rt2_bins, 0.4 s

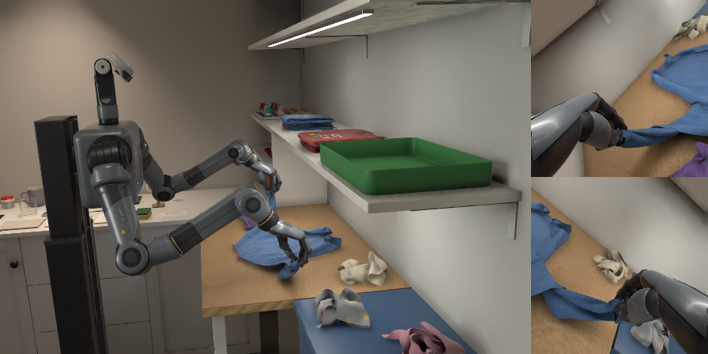R 574 -358 924, 7 1 -100, 100 1 7, 0, tips 17 53 120, 25 67 124, 6 64 124, -14 63 121. L 613 294 962, 11 -2 -99, -95 28 -11, 0, tips 13 -48 122, 24 -57 126, 6 -65 123, -13 -56 121. Base. Camera 320 -1634 1463, 14 97 -22, 99 -15 -4

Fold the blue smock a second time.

0 132 128 129 128 128 129 255 128 128 128 128 128 128 128 128 128 128 128 128 130 128 128 127 127 128 255 128 128 128 128 129 128 128 129 128 128 128 128 128 128 128
